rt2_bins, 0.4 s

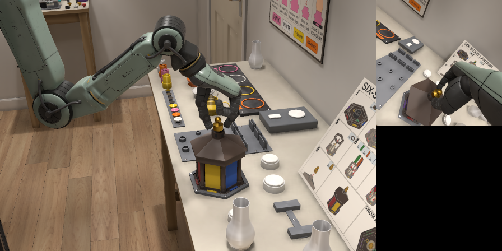R 496 -233 1028, -5 -1 -100, 96 -27 -5, 14, tips 19 34 148, 21 80 150, 8 54 84, -14 49 74. Base. Camera 20 -1108 1556, 36 80 -47, 90 -43 -3

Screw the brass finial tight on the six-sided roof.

0 128 128 128 128 128 128 249 115 136 128 141 121 128 128 128 128 128 128 128 128 128 128
